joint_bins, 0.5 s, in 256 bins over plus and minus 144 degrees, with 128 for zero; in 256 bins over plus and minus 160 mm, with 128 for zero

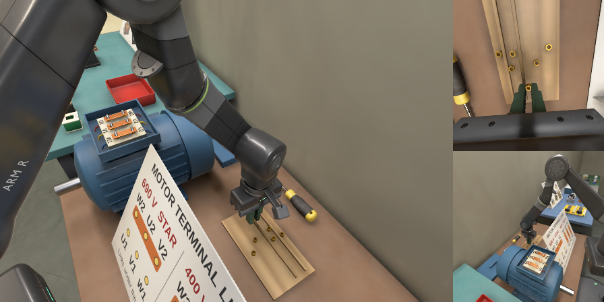R joints 1 61 84 0 35 -76, 581 -78 45, 1 0 -100, -96 27 -1, 9. Torso joints 496. Base. Camera 270 -278 629, 52 49 -70, 69 -72 1

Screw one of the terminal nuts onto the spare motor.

128 127 128 128 129 128 0 128 128 128 128
